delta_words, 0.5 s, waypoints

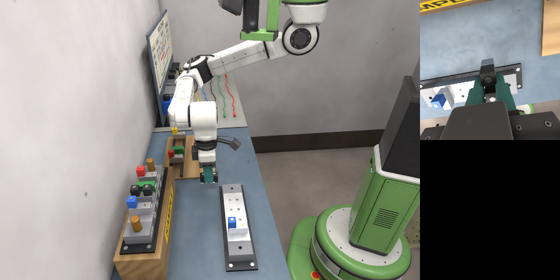R -34 571 631, 0 100 1, -3 -1 100, 22. Base. Camera 1576, -3 56 83, 100 5 0

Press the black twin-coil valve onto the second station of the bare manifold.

R right 74 down 15 near 89 tipaway 0 close 22 B500500500
